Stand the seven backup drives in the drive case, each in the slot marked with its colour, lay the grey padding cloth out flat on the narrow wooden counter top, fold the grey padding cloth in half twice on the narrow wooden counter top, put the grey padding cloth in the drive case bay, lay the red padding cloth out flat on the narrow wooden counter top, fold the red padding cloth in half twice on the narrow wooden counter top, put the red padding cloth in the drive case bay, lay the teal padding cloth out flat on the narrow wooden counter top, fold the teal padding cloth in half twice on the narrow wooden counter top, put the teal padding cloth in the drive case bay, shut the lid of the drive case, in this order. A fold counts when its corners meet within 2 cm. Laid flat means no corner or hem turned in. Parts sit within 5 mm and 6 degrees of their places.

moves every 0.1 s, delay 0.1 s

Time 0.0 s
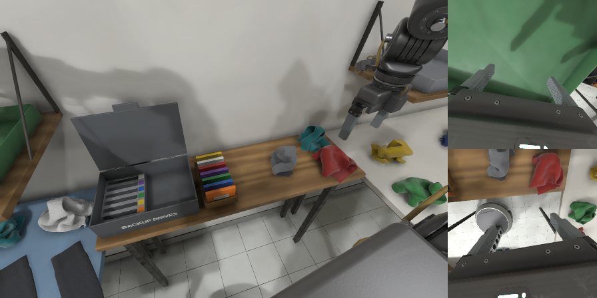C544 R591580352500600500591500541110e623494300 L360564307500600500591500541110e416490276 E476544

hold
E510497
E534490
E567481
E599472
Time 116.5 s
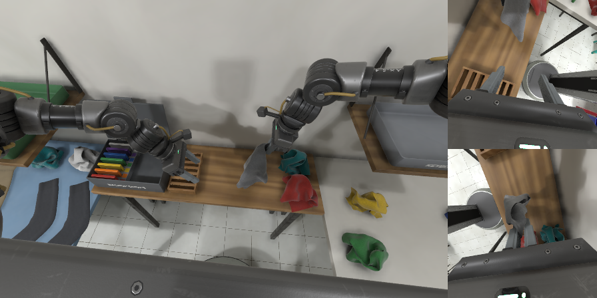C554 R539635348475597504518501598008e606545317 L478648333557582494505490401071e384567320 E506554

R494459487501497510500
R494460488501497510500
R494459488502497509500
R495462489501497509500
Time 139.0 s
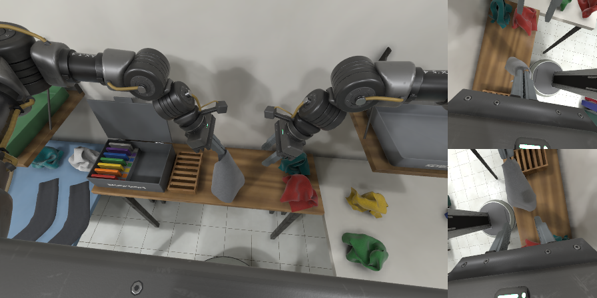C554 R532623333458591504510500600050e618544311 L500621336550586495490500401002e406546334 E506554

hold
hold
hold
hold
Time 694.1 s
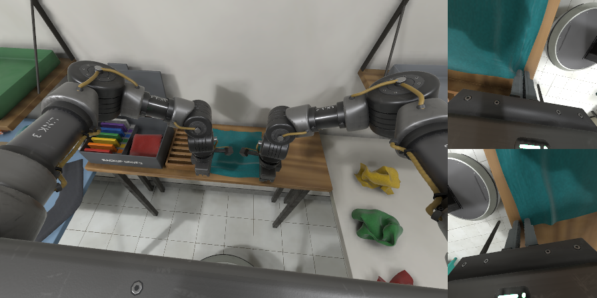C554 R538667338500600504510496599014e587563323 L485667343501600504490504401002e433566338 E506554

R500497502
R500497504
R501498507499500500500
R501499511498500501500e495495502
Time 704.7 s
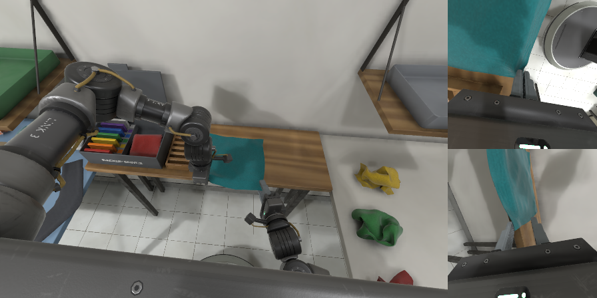C554 R535664328485530594503405531036e601637236 L484666334501600504490504401002e431566337 E506554

R500497498
R500498499
R500499499
hold
hold
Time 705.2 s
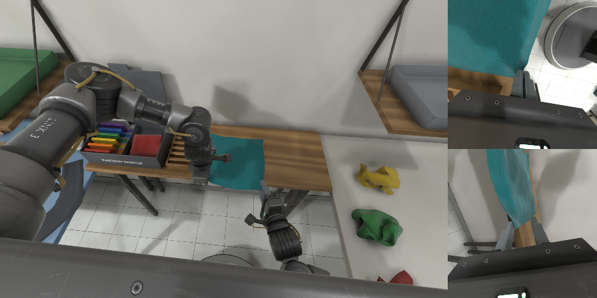C554 R535663327485530594503405531036e601637236 L484666334501600504490504401002e431567337 E506554

hold
R500501500500500500493
R500501501500500500486
R500502501
R501503501500500500483
R500504501
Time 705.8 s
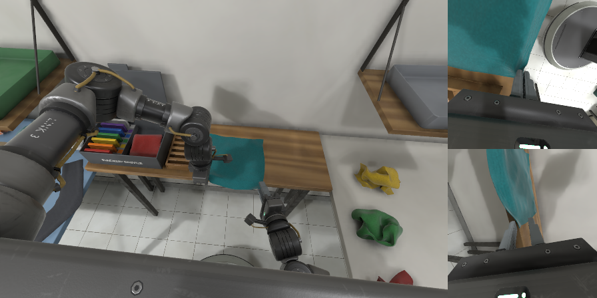C554 R535664327485530594503405531022e601637236 L484666334501600504490504401002e431567337 E506554

R500504500500500500494
R500503500
R500503499500500500497
R500503499
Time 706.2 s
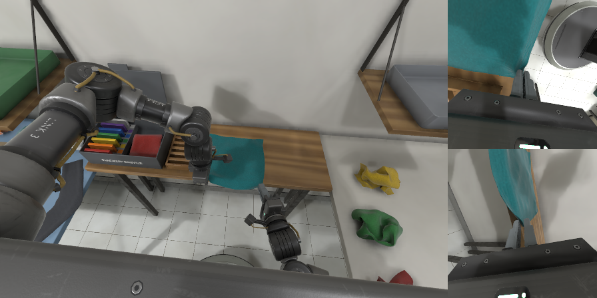C554 R535665327485530594503405531009e601637236 L484666334501600504490504401002e431566337 E506554

R499503499500500500495
R500503499
R500502499
R500501499
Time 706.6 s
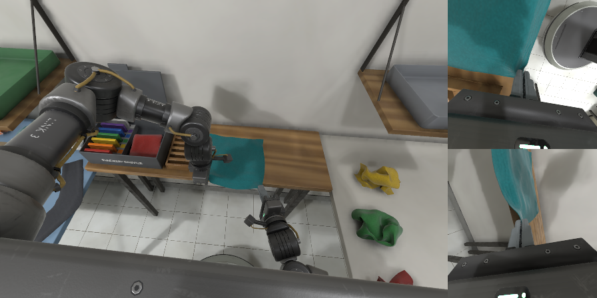C554 R535666327485530594503405531002e601637235 L484666334501600504490504401002e431566337 E506554

hold
hold
R500500500
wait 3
Re497502494
Re491504481
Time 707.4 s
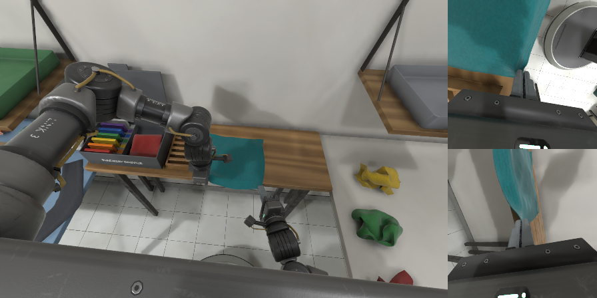C554 R535667327485530594503405531002e601637235 L484666334501600504490504401002e431566337 E506554

Re484505470
Re480505466
Re478505467
Re476504468
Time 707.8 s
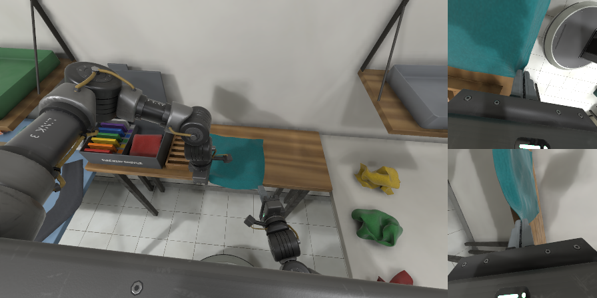C554 R535667327485530594503405531002e595638225 L484666335501600504490504401002e431566337 E506554

Re473502470
Re470501471
Re468500473
Re465500476
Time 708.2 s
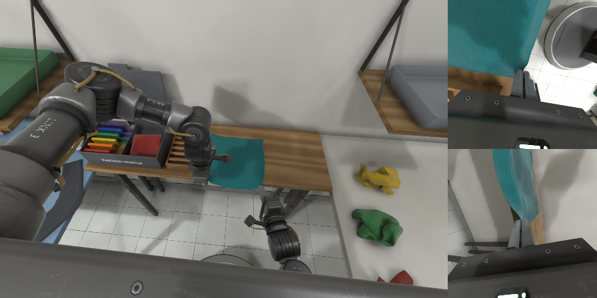C554 R535667327485530594503405531002e585640213 L484666334501600504490504401002e431566337 E506554

Re463498478
Re461497481
Re463496485
R500499501498500500500 L500499501
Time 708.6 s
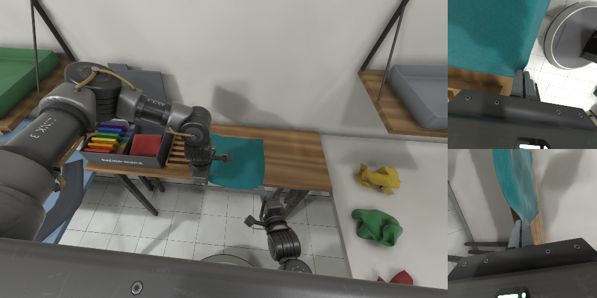C554 R535667327485530594503405531002e570639203 L484666334501600504490504401002e431566337 E506554

R501497502495500500500 L500496503501500500500
R501493505490500501500e493502506 L501493506502500500500
R502491507487500502500 L501492508502500500500
R501489509486500502500 L501491509502500500500
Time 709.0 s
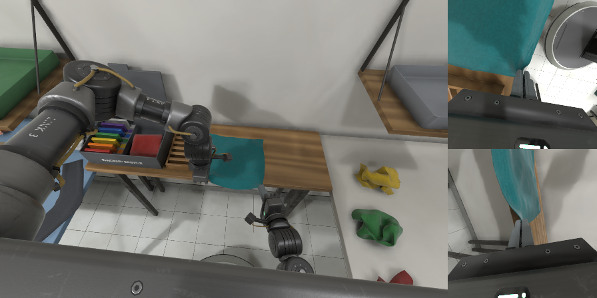C554 R536665328485536592503407537002e564639203 L484665336501600505490505401002e431565337 E506554

R501490510486500501500 L501490510502500500500
R501489511485500501500 L501489510503500500500
R502490511486500501500 L501490510
R502490512486500501500 L501490510502500499500
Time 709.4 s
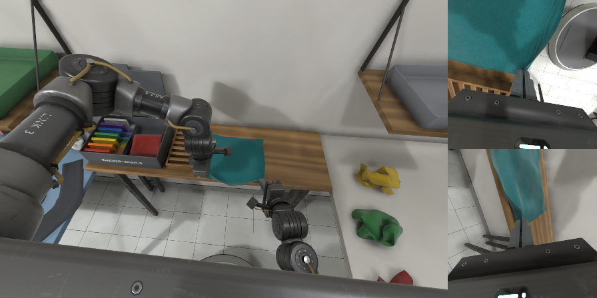C554 R536661332484553583505417555002e561641211 L484661340501600508490509401002e431562338 E506554

R502490512487500501500 L501490511502500499500
R501490513487500501500 L500490512503500500500
R501490513487500501500 L501490512503500500500
R502489513487500502500 L502489512503500500500
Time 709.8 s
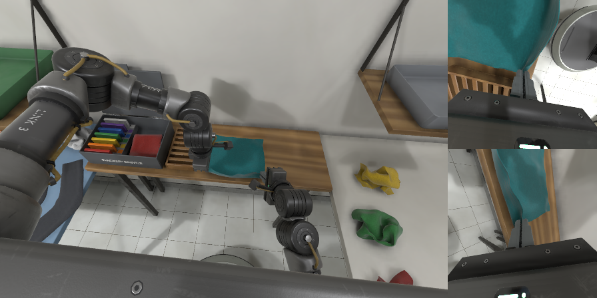C554 R537657337483567572506428569002e558643224 L485657344502599512490512401002e430559338 E506554

R502489514487500502500 L501488513
R502490513487500501500 L501488513502500500500
R502489514487500501500 L501489514503500499500e500487501
R502489514487500501500e502494543 L502489513e501489501
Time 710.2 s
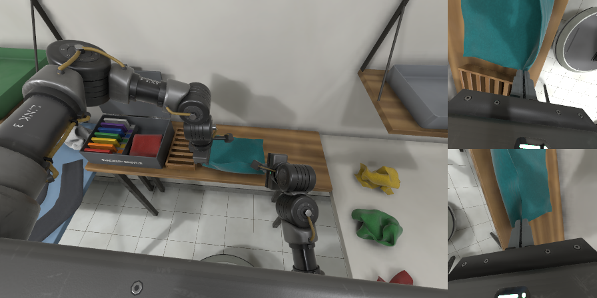C554 R537653342481579559508442581002e553642240 L485652349502599515490515402002e430556339 E506554

R502489514488500501500e503492542 L501489513502500500500
R503489514488500501500e505490542 L500489513502500500500
R502489514488500501500e504489541 L501489514503500500500
R501491513489500501500e507488537 L501492514
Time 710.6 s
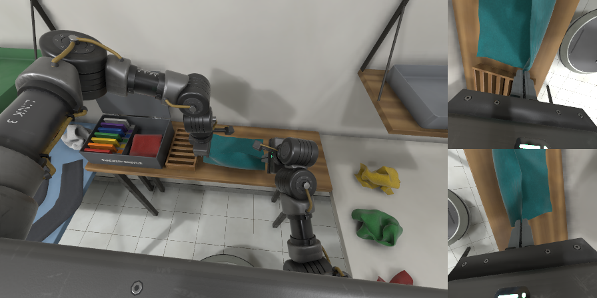C554 R538648348480587544509457590002e553639257 L485648355502598518490518402002e430552339 E506554

R502495514490500501500e506488533 L502496514
R502500515492500501500 L502500515
R502503516494500500500 L502503515
R502505515495500500500 L501505515
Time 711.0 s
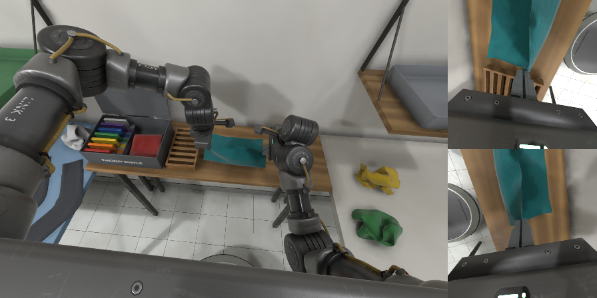C554 R539646354478593531509470595002e554634270 L486646361502598520490520402002e431550339 E506554

R502505514495500500500 L501505514
R501504511 L501504511499500500500
R501502507498500500500 L501502507
R501501503 L501501504
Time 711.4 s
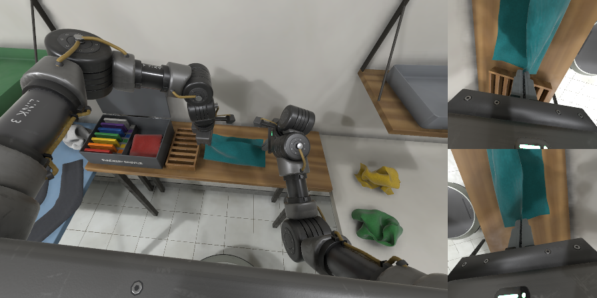C554 R540648360478594525509476597002e553630277 L487648366502598519490519402002e433552339 E506554

hold
hold
hold
hold
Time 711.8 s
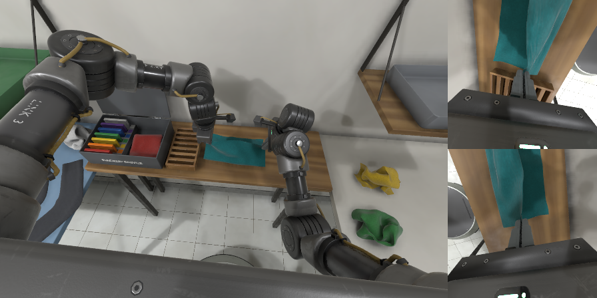C554 R540648360478595524509477597002e553630278 L487648367502598518490519402002e434552339 E506554

hold
R500501502 L500501501
R501502504499501498500 L500502504
R501504507499501496500 L501504507
R501505510500501495500 L501506510
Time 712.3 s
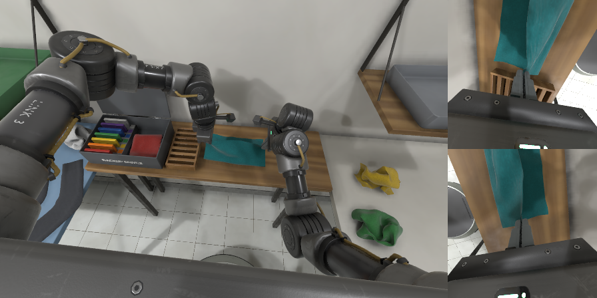C554 R540649362480595524509478597002e553630279 L487649368502598519490519402002e434553339 E506554

R501507511500501495500 L501507512
R501507512499502495500 L501508512
R501507512499502495500 L501508512
R502507511500501496500 L501508512
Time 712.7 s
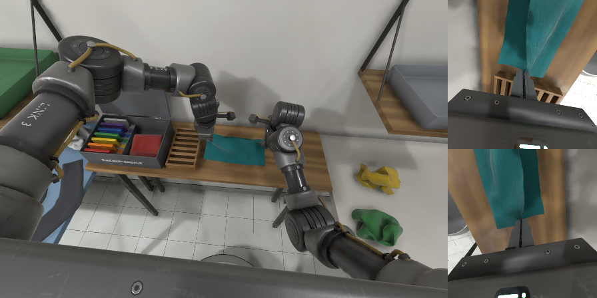C554 R540652367489597523510478597002e556627283 L487652374502598518490518402002e437555339 E506554

R502507511500500497500 L501507511
R501507510499501498500 L502507510
R500507510499501498500 L502507510
R501507510 L501508510499500500500
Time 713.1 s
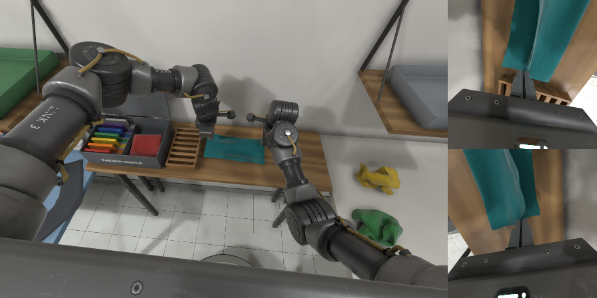C554 R541655371492597522510479597002e556625285 L488655378502598518490518402002e439557339 E506554

R501508509499500498500 L500508510
R501507509499500498500 L501507509
R500505507 L501505507
R501503505500500499500 L501503504
